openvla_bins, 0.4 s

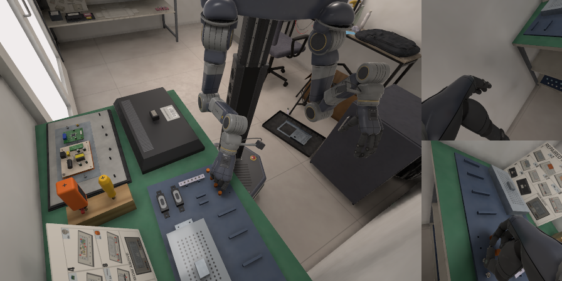R 51 164 815, -7 65 75, -28 71 -64, 0, tips 18 35 106, 19 54 108, 7 44 64, -10 40 58, -21 40 52. L 500 5 769, -7 65 76, -9 -76 65, 96, tips 15 12 123, 21 -106 124, 4 -106 125, -13 -107 122, -28 -104 102. Base. Camera 749, 7 -65 -75

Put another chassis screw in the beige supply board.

70 87 109 125 160 166 0 128 128 128 128 128 128 128 129 127 128 129 127 127 129 127 128 128 128 128 128 128 255 128 128 128 128 128 128 128 128 128 128 128 128 128 128 128 128 128 128
